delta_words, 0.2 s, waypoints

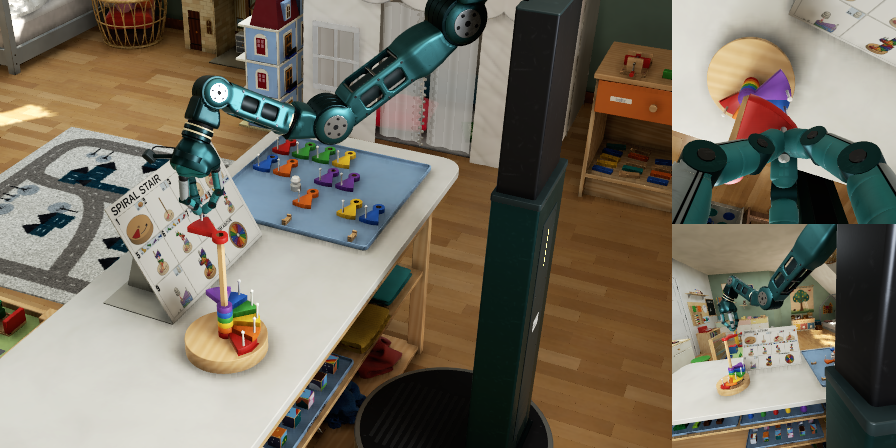R -273 1003 1703, 1 100 4, 52 -4 85, 0, tips 0 -6 152, 5 3 152, -8 5 152. Base. Camera 1327, 0 52 85, 100 -1 0

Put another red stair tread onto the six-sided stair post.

R down 10 ccw 1 open 1t499510494i484494490m517489488 B500500500
